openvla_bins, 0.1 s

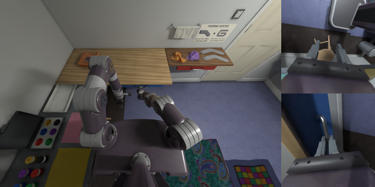R 5 -71 1114, 0 -46 89, 1 89 46, 12. L -173 101 857, 0 63 77, 0 77 -63, 54. Base. Head 0 60. Camera 1642, 0 -50 -87

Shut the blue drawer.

128 128 128 128 128 128 1 128 128 128 128 128 128 147 128 128 128 128 128
